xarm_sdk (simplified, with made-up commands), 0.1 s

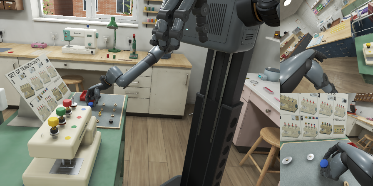R 371 -492 41, 38 21 -90, 31 -95 -9, 13, tips 17 25 123, 25 65 124, 6 45 64, -13 42 56. L 548 258 542, 0 0 -100, -100 0 0, 96, tips 17 13 122, 29 -106 123, 6 -107 125, -18 -107 121. Camera 858 515 597, -59 -70 -40, -78 62 6
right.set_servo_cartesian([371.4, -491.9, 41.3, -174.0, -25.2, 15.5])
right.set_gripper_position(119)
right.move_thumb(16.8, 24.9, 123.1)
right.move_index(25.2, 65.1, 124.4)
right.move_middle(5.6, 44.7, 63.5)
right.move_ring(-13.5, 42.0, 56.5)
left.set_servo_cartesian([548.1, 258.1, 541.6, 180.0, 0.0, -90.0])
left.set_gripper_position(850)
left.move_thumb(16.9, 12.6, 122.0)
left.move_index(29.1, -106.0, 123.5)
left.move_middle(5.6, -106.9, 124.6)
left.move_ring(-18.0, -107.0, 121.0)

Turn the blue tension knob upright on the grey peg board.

right.set_servo_cartesian([371.1, -492.5, 34.0, -172.3, -32.1, 14.7])
right.set_gripper_position(0)
right.move_thumb(18.9, 35.1, 121.0)
right.move_index(24.2, 55.9, 121.7)
right.move_middle(5.6, 44.8, 63.5)
right.move_ring(-13.3, 41.3, 57.0)
left.set_servo_cartesian([548.4, 258.1, 541.4, 180.0, 0.0, -90.1])
